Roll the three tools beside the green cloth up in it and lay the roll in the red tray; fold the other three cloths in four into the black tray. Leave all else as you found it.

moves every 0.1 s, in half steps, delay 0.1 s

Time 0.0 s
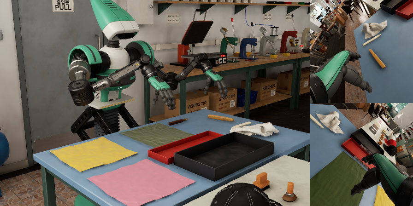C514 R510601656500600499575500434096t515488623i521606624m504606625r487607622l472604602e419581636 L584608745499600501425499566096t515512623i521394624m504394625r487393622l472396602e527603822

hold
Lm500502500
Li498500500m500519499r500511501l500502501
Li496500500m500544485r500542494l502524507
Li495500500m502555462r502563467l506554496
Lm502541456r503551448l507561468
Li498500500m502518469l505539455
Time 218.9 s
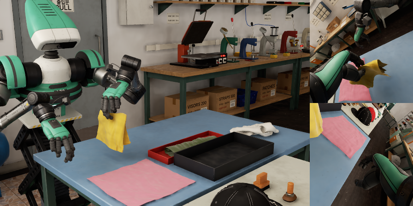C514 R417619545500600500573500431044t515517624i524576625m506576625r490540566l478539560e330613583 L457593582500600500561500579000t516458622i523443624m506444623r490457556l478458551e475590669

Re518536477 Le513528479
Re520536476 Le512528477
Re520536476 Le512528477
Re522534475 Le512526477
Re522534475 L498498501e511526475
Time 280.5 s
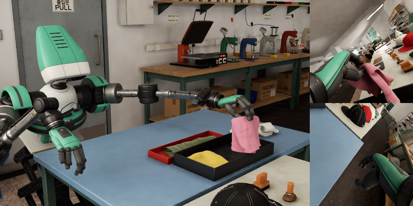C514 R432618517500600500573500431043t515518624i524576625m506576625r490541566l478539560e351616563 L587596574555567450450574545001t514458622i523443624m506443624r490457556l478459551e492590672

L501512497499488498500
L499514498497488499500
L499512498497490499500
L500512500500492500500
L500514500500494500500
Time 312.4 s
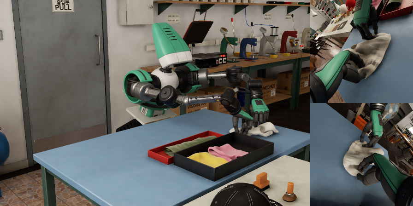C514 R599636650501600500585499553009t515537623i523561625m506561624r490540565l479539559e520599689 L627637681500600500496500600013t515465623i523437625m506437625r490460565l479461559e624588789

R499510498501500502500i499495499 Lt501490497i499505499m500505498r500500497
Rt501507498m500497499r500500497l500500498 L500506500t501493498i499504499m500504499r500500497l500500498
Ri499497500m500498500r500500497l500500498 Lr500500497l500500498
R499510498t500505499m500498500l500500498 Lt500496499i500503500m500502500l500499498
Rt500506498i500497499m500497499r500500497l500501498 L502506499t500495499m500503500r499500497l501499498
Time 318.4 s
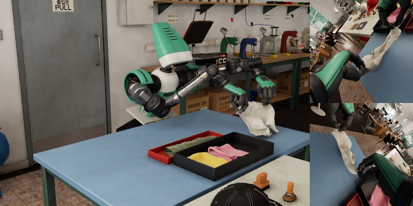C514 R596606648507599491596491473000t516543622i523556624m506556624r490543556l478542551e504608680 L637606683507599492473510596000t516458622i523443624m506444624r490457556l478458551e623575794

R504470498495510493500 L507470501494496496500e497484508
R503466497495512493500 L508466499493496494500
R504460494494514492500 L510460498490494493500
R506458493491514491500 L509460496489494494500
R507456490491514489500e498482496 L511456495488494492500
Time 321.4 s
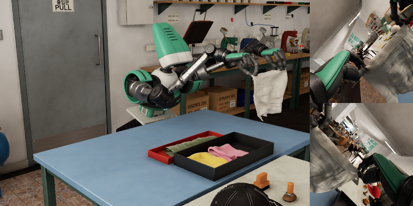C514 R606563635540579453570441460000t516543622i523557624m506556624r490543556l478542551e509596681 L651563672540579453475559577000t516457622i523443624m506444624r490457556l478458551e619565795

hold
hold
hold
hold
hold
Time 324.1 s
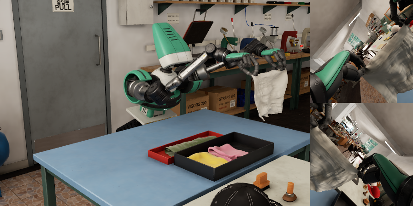C514 R606563635540579453570441460000t516543622i523556624m506556624r490543556l478542551e502588678 L651563672540579453475559577000t516457622i523443624m506444624r490457556l478458551e619565795

Re467456495
Re471456498
Re472452501
R499500503e476450504
R499498503500500500500e475450507
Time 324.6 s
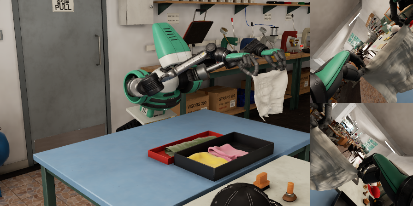C514 R606563635540579453570441460000t516543622i523556624m506556624r490543556l478542551e495576678 L651563672539579453475558577000t516457622i523443624m506444624r490457556l478458551e619565795

R498500501e482458508 Le500500500
Re492474506
hold
hold
hold
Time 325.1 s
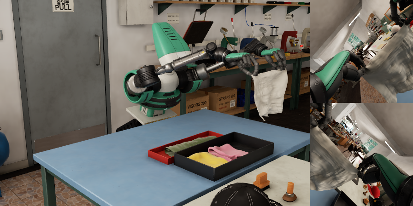C514 R606563635540579453570441460000t516543622i523556624m506556624r490543556l478542551e492571679 L650563672540579453475559577000t516457622i523443624m506444624r490457556l478458551e619565795

hold
hold
hold
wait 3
R503500497 L503500497499500498500
R506500493497500499500 L506500493
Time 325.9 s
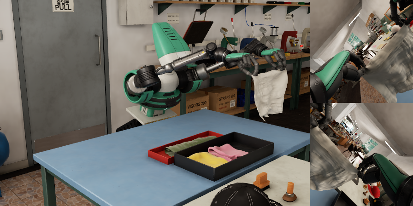C514 R606563635540579453570441460000t516543622i523556624m506556624r490543556l478542551e492571679 L651563672540579453475559577000t516457622i523443624m506444624r490457556l478458551e619565795

R509500490497500497500 L509500490497500497500
R510500487497500497500 L510500489497500497500
R512502484497500497500 L513502485496500495500
R514502483496500495500 L514502483496500495500
R516504482496500495500 L515504480496500495500
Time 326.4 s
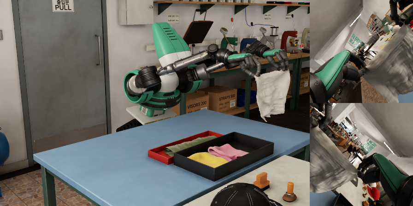C514 R609563632541577451569438462000t516543622i523557624m506556624r490543556l478542551e495572680 L653563669542576451477561576000t516457622i523443624m506444624r490457556l478458551e619567792

R515506480494500496500 L518504481494500496500
R517506479494500496500 L518506481494500496500
R519510479496500495500 L519510479494500496500
R522516475496500495500 L522516475496498495500
R521524473494500496500 L521524473496500495500
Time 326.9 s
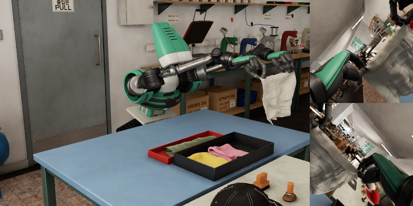C514 R614565626544573448566434464000t516544622i523557624m506556624r490543556l478542551e500575681 L658565663544573448479565573000t516457622i523443624m506444624r490457556l478458551e618569786

R519532479 L516534478497500497500e495510483
R511538486e504514498 L512538488e503510492
R500542500499500498500 L500540500497500499500
R490542511 L490542513
R482542519 L483542521
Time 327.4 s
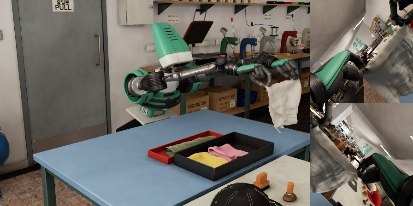C514 R617575623546571446565432466000t516544622i523556624m506556624r490543556l478542551e499579679 L661575660546571446480567571000t516457622i523443624m506444624r490457556l478458551e619573786

R479538522 L482538523
R478536525503500501500 L480536524503500503500
R477534528504500505500 L477532528506500504500
R474530531507500506500 L474530531507500506500
R472528532507500506500e468500492 L473528534507500506500
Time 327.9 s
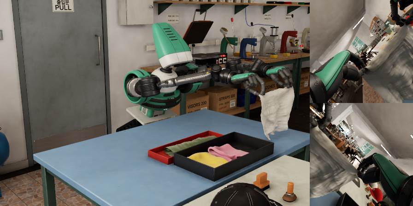C514 R612585629544572447566434465000t516544622i523557624m506556624r490543556l478542551e491584675 L656585666545572447479566573000t516457622i523443624m506444624r490457556l478458551e624577795

R472528532507500506500 L472528532507500506500
R474528531507500506500 L472528532509500505500e507496532
R474528531507500506500 L474530531507500506500e507496530
R475528528507500506500 L476528530507500506500
R476530530507500506500 L475530528507500506500
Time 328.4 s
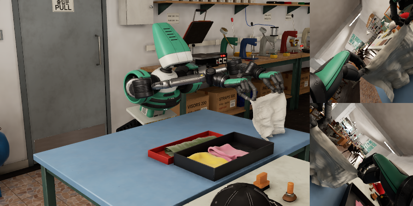C514 R605592637541577451569439461000t516543622i523557624m506556624r490543556l478542551e484585674 L649592674541577451476561576000t516457622i523443624m506444624r490457556l478458551e626577802

R477530528505500507500 L477528528506500504500
R484518518 L486518517
L494506507503500501500
hold
hold
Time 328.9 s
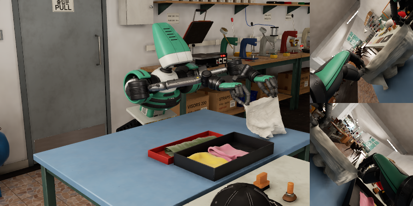C514 R601597641539580454571442459000t516543622i523557624m506556624r490543556l478542551e481586673 L645597679539580454474557578000t516457622i523443624m506444624r490457556l478458551e627578805

hold
hold
R490510511503500503500 L490510513501500502500
R480524524506500504500 L480524524504500505500
R474530531506500504500 L474530531507500506500
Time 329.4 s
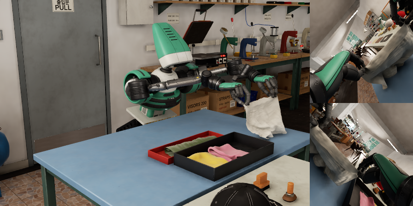C514 R600599643538581455571444458000t516543622i523557624m506556624r490543556l478542551e479587673 L644599680538581455474556578000t516457622i523443624m506444624r490457556l478458551e627579807

R474530531506500504500 L474528531507500506500
R475530528507500506500e482502499 L476530530507500506500
R475530528508500508500e480498500 L475530528507500506500
R474528529507500506500 L476530530507500506500
R474528531507500506500 L474530531507500506500
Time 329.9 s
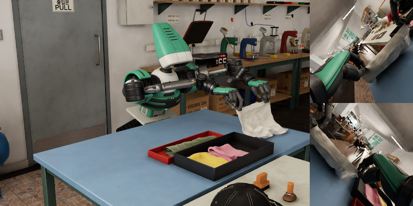C514 R593607651534585460574449455000t516543622i523557624m506556624r490543556l478542551e473588672 L637607688534585460471550581000t516457622i523443624m506444624r490457556l478458551e628581813

R474530531508500508500 L474530531509500505500
R474528531508500508500 L474528529509502505500e500498515
R474528531508500508500 L474528531510502507500e500496520
R474528529508500508500 L474528531508500508500
R476526530508500508500 L476526530508500508500
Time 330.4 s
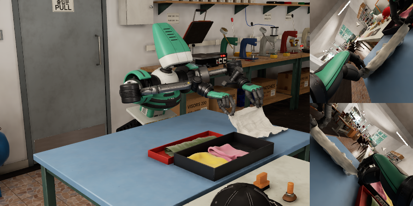C514 R586615659529589465576456452000t516543622i523557624m506556624r490543556l478542551e469590672 L631615696530589465469543585000t516458622i523443624m506444624r490457556l478458551e629582818

R475528528508500508500e486498502 L476528530510500507500
R477524528508500508500 L477524528510500507500
R477520528510500507500 L477520528508500508500
R478522525510500507500 L478520525508500508500
R481518521508500508500 L481518521510500507500
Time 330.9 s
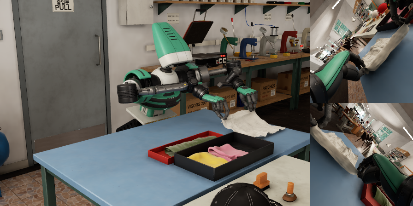C514 R580622666524593472579465449000t516543622i523557624m506556624r490543556l478542551e466590673 L624622704524593472467535587000t516458622i523443624m506444624r490457556l478458551e629583822

R481516521508500508500 L483516521509500505500
R482512519507500506500 L485514520507500506500
R486510517507500506500 L484512518507500506500
R488510516507500506500 L488510516507500506500
R489510514505500507500 L490508513506500504500
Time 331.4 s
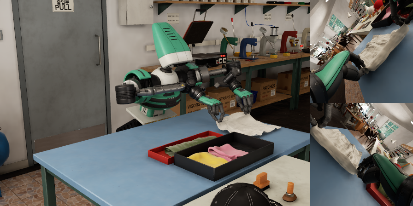C514 R576626671519596478580472447000t516543622i523557624m506556624r490543556l478542551e464591673 L620626709519596478465528589000t516458622i523443624m506444624r490457556l478458551e629584824

R490508511504500505500 L490508511506500504500
R491506509503500503500 L491506510
R492504508503500503500 L492504508503500503500
hold
hold
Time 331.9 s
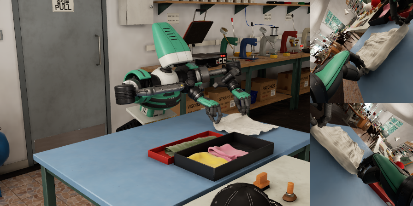C514 R573628674515597481581477446000t516543622i523557624m506556624r490543556l478542551e464591673 L618628711516597482464523590000t516458622i523443624m506444624r490457556l478458551e629584824

hold
hold
R497500503503500501500 L499500503501500502500
R495502504503500503500 L496502506503500503500
R492504508506500504500 L493504510507500506500
R491506510510500507500 L491504510508500508500
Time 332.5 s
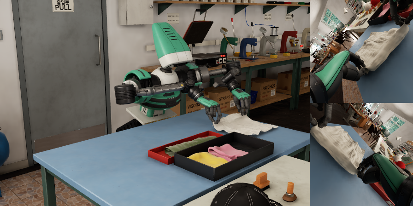C514 R573628675514598483582479446000t516543622i523557624m506556624r490543556l478542551e464591673 L617628712515598483464521591000t516458622i523443624m506444624r490457556l478458551e629584824

R491508510512500508500 L493506510510500509500
R492508508511500510500 L495508509511500510500
R495510504511500510500e506492499 L496510506514500511500
R497508503513500510500 L497510503513500510500e500490489
R500508500514500511500 L500508500511500510500
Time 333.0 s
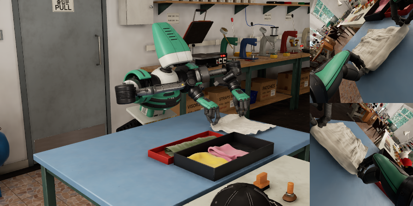C514 R571631677506600493583491444000t516543622i523557624m506556624r490543556l478542551e465590673 L615631715506600493462508592000t516458622i523443624m506444624r490457556l478458551e629583822

R501510497512500512500 L501508497511500510500
R503510497511500510500 L503510497513500510500
R503512497513500510500 L505512496513500510500
R504510494512500508500 L506510493511500510500
R506510493510500509500 L505510491510500509500
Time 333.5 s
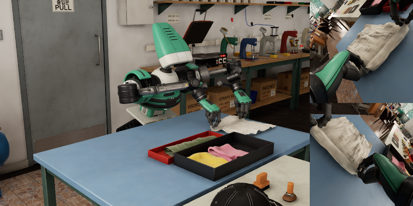C514 R571633677497600505583505444000t516543622i523557624m506556624r490543556l478542551e469590672 L616633714497600504462495592000t516458622i523443624m506444624r490457556l478458551e629582818

R508508492507500506500 L506508493507500506500
R506506493504500505500 L507506495504500505500
hold
hold
hold
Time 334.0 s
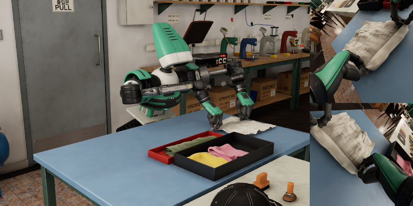C514 R572635675492599509583511445000t516543622i523556624m506556624r490543556l478542551e471591672 L617635713492599509462489592000t516458622i523443624m506444624r490457556l478458551e629582815

hold
R498502501494500496500 L499504503495500493500
R496504502490500491500 L497508503491500489500
R495506504486500489500 L493508505488500488500
R495504504489500490500 L495504504490502491500
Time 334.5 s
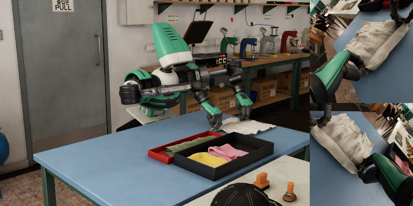C514 R572636676498600503583504444000t516543622i523557624m506556624r490543556l478542551e469591672 L616636713498600503462496592000t516458622i523443624m506444624r490457556l478458551e629583818

R495502504493500494500t500504499i499498499m500498499r500499502l500499501 L498502505493502494500t500496498i500503499m500502499r500501502l500501501
R495502504t499495501i500502500m500503501r500499504l501498505 L498500505t500504501i500499501m500497501r500501503l501502505
R495502504t499487503i500507501m501508502r500496507 L499500507t499512502i500494501m500492501r500502508l500501506
R495500502t499488502i501504501m501506501r500498507 L499498507t499510502i500495501m500494501r500502507l501502507
R495500502t499488501i501509501m500508501r500499505l500500502 L496498506t500512502i500492501m500492501
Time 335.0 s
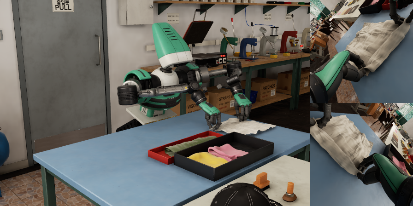C514 R571636676500600500583500444011t515535624i523561625m506562625r490540563l479540556e467592672 L616636714500600500463500593013t515466624i523439625m506438625r490459563l478460557e629584820

R495500502t500494501i501505501m500502500r500501503l500500502 L495498504t500504501i500497500m500498501r500501503
R495500504t500490500i500511500m500506500r500500502 L498500505t500506500i500494500m500494500
R495502504t500494500i500507500m500502500l500500502 L498500505t500501500i500499500m500499500
R495502504t500490500i500511500m500506500 L498500505t500506500i500494500m500494500
R495500502i500507500m500503500 L498498505t500502500i500498500m500499500
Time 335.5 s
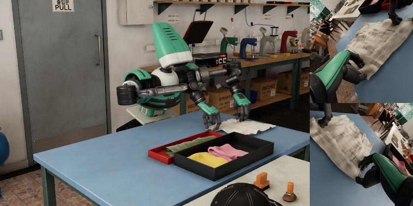C514 R570636677500600500583500444030t515524624i524571625m506568625r490540566l478540558e466592672 L615636716500600500463500593026t515473624i523433626m506432625r490460566l479461559e629584821

R495500502t500490500i500509500m500506500l501499501 L498500505t500508500i500494500m500494500e499490507
R495500504i500506500e494494501 L496500506t500503500i500499500m500499500e498492505
R495500504t500493499i500506500m500505500e494494501 L496500506t500506500i500495500m500495500
Rt500499500e498496501 Lm500496500
R498498501t500503500i500499500 L501496502
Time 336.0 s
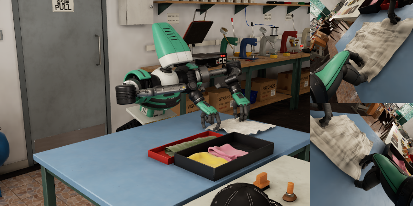C514 R569636678500600500583500444049t515513624i524581625m506575625r490540566l479539559e465591673 L615636717500600500463500593039t515480624i523426626m506426625r490460566l479461559e629583822

R498494501t500505501i500496501 L500492500
R498486501i500495500 L500486500
R500478500 L498480501
R500470500i500498500 L500470500
R500464500 L500464500
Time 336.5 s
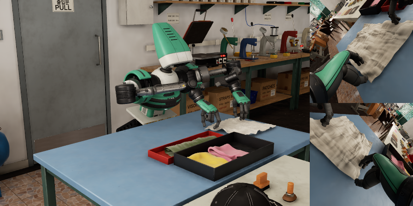C514 R568632678500600500583500444042t515518625i524576625m506576625r490540566l479539559e465590673 L615632717500600500463500593042t515482624i523425626m506425625r490460566l479461559e629582823

R500456500 L500454500
R501452502 L498452501
R499466503 L499468503
hold
hold
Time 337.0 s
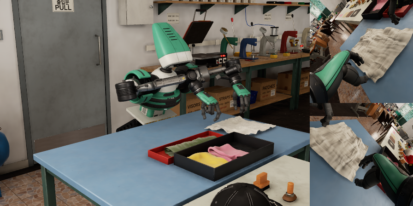C514 R568624678500600500583500444042t515518625i524575625m506576625r490540566l479539559e465587673 L615624717500600500463500593042t515482624i523425626m506425625r490460566l479461559e628580823

hold
hold
R510494493500502500500 L508492492500496500500
R524488485500504500500e522488499 L519486483500494500500
R539486474500506500500e537486499 L529484472500490500500
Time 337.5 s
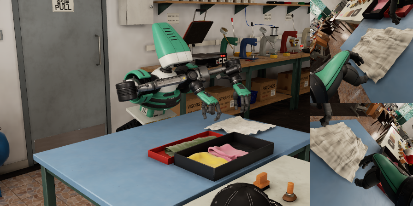C514 R570623677500600500582500443042t515518625i524575625m506576625r490540566l479539559e468587673 L616623716500600500461500592042t515482624i523425626m506425625r490460566l479461559e628579821

R547488468500508500500e546488500 L537488464500488500500e497486469
R551494467500508500500 L540492463500486500500e498490466
R551498467497508499500 L538498463500488500500e497492469
R549510467497506499500 L537510464500488500500
R548522470499506498500 L534522468500488500500
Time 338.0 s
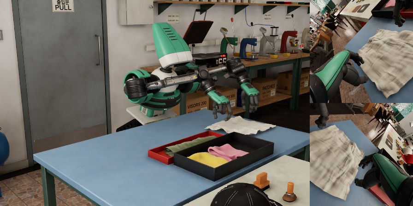C514 R583622668500600500578500438042t515518625i524575625m506576625r490540566l479539559e480585673 L626622707500600501451499587042t515482624i523425626m506424625r490460566l479461559e627577813

R539524474 L527524473499490498500
R527522482 L520522480497494499500
R511512491500502500500 L509510491
L502504499500498500500
hold
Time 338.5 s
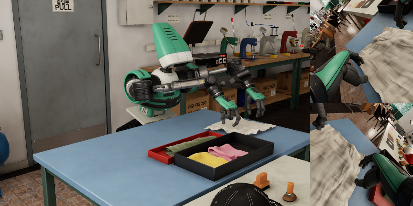C514 R589626664500600500577500436042t515518625i524575625m506576625r490540566l479539559e486587674 L631626702500600500446500584042t515482624i523425626m506424625r490460566l479461559e628579809

L500500500500500500500
hold
hold
R501504502 L498504501
R501512502 L498512501
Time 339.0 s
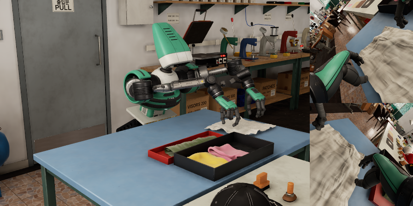C514 R589626664500600500577500436042t515518625i524575625m506576625r490540566l479539559e485587674 L631626702500600500446500584042t515482624i523425626m506424625r490460566l479461559e628579808

R501522502 L500520500
R500524500 L501526502
R501526502 L501528502
R501526502 L498526501
R501522502 L500522500
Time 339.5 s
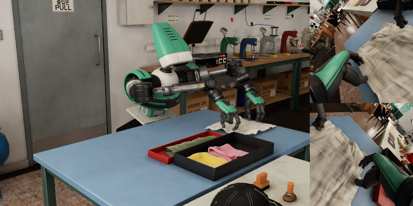C514 R590633664500600500577500436042t515518625i524575625m506576625r490540566l479539559e486590673 L631633702500600500446500584042t515482624i523425626m506424625r490460566l479461559e628582809

R500516500 L500516500
R500508500 L500508500
hold
R500500500
hold
hold
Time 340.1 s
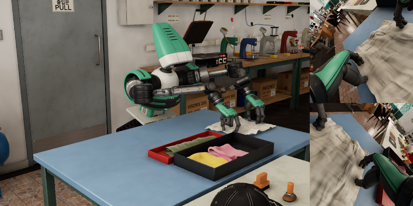C514 R590635664500600500577500436042t515518625i524575625m506576625r490540566l479539559e486591673 L631635702500600500447500585042t515482624i523425626m506424625r490460566l479461559e628582808

hold
L498500501
R498502501 L498504501
R498506501 L500506500
R500508500 L501506502
R500506500 L501506502
R500508500 L500506500
